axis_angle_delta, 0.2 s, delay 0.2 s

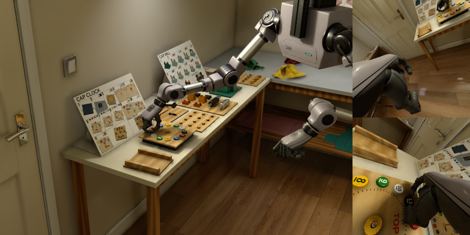R 645 -388 38, 2 0 -100, 100 5 2, 13, tips 15 26 109, 22 63 110, 5 45 63, -12 43 55, -28 40 51. L 420 330 173, 0 0 -100, -87 50 0, 28, tips 16 -17 109, 24 -76 110, 5 -43 74, -11 -40 65, -27 -38 59. Base. Camera 1546 1363 1037, -47 -78 -42, -86 51 0

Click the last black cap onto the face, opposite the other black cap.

right position: 0.0 0.0 -0.5; rotation: 0.09 0.75 0.65 0.2; gripper: 0.0; thumb: 0.1 0.8 -0.3; index: -0.1 -1.0 -0.5; middle: 0.0 0.0 0.0; ring: 0.0 0.0 0.1; little: 0.0 0.0 0.0
left position: 0.0 0.0 0.0; gripper: 2.8; thumb: 0.0 -0.1 0.0; index: 0.1 0.0 0.0; middle: 0.0 0.0 0.0; ring: 0.0 0.0 0.0; little: 0.0 0.0 0.0
base: 0.0 0.0 0.0
